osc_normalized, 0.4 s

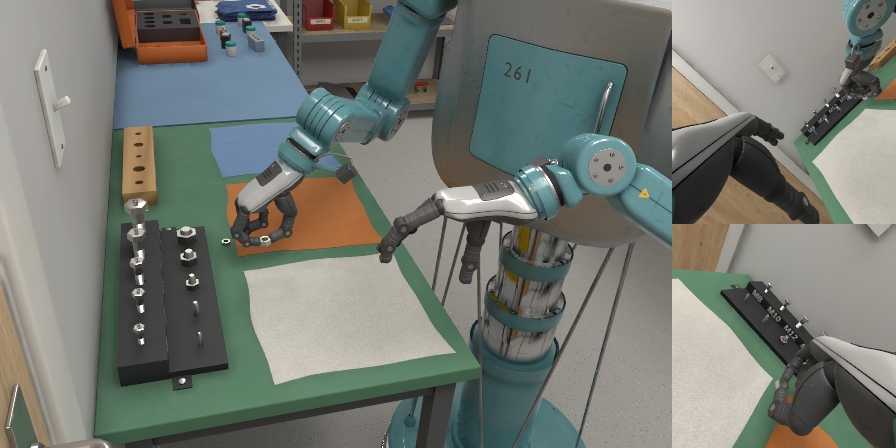R 399 -288 865, 0 0 -100, 89 -46 0, 4, tips 18 33 106, 19 60 108, 7 44 65. L 407 10 982, 32 -27 -91, -69 59 -42, 96, tips 15 12 123, 21 -106 124, 4 -106 125. Base. Camera 971 323 1430, -66 -54 -53, -65 76 4

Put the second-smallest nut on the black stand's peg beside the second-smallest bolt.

[0.126, 0.018, 0.009, -0.010, 0.003, 0.363, 0.99, 0.000, 0.000, 0.000, 0.000, 0.000, 0.000, 0.000, 0.000, 0.000, 0.000, 0.000, 0.000, 0.000, 0.000, 0.000, -1.00, 0.000, 0.000, 0.000, 0.000, 0.000, 0.000, 0.000, 0.000, 0.000, 0.000, 0.000, 0.000]
